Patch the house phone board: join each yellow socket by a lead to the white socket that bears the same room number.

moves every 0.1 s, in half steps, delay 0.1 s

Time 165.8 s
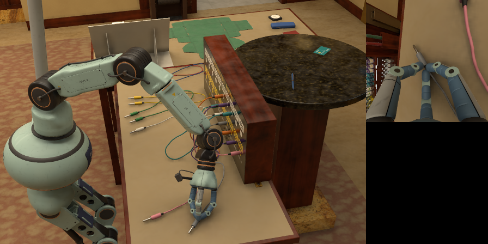C534 R501758498483575436520567572006t500483648i508501645m493502644e452653565

R500500500t500502499i508510503m491509503
R500498500i507509502m492508502
R500488500506502499500t500500499i507508503m493508503
R503476498514506496500t500499500i506507502
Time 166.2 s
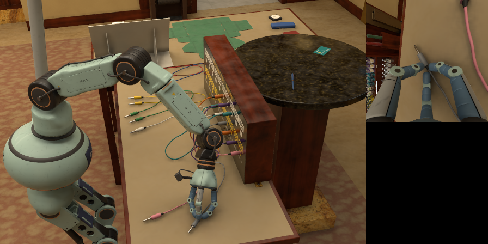C534 R501757498483575436520567572014t500485646i513507646m486507646e452653565

R508468493531518489500i503503501m499502501
R511468491548528483500i498497499m503497499
R514478492552528479500i496495499m504495499
R514490492544522481500
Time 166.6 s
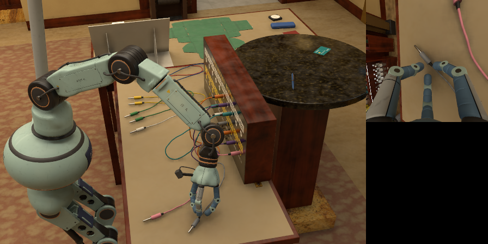C534 R502752498482588455533548581023t500484646i517512647m483512648e448650560

R509496495530514487500
R505498497516508491500
hold
hold
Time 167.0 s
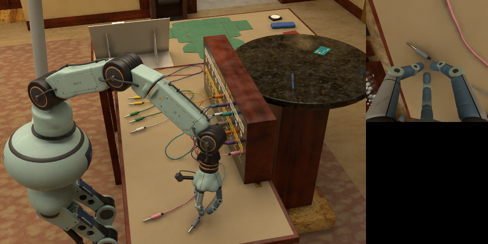C534 R505751497488597479547524585017t500484646i514508647m486508647e446651553

hold
R500500500
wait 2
Rt500475500i504502500m496503500
Rt500474501
Rt500473500
